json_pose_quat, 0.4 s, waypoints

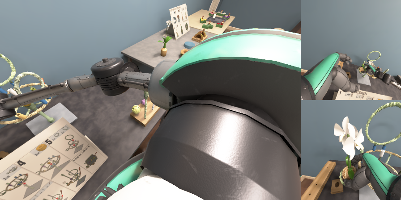R 648 154 229, 16 63 -76, 99 -14 9, 46, tips 15 16 124, 23 76 126, 8 80 125, -10 43 56, -22 42 51. L 408 382 484, 29 -80 -53, -94 -34 0, 76, tips 15 -1 124, 24 -92 125, 6 -93 125, -10 -40 66, -21 -39 60. Base. Head -55 50. Camera 72 -63 634, 32 -53 -79, -82 -57 5
{"right": {"position": [0.648, 0.154, 0.229], "rotation": [0.192, -0.699, -0.625, -0.289], "gripper": 0.046, "thumb": [0.015, 0.016, 0.124], "index": [0.023, 0.076, 0.126], "middle": [0.008, 0.080, 0.125], "ring": [-0.010, 0.043, 0.056], "little": [-0.022, 0.042, 0.051]}, "left": {"position": [0.408, 0.382, 0.484], "rotation": [0.278, 0.716, -0.501, 0.399], "gripper": 0.076, "thumb": [0.015, -0.001, 0.124], "index": [0.024, -0.092, 0.125], "middle": [0.006, -0.093, 0.125], "ring": [-0.010, -0.040, 0.066], "little": [-0.021, -0.039, 0.060]}, "base": [0.000, 0.000, 0.000], "head": [-0.962, 0.872]}

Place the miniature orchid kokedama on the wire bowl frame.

{"right": {"rotation": [0.190, -0.699, -0.626, -0.289], "gripper": 0.051, "thumb": [0.015, 0.015, 0.124], "index": [0.022, 0.079, 0.126], "middle": [0.007, 0.082, 0.126], "little": [-0.021, 0.042, 0.050]}}
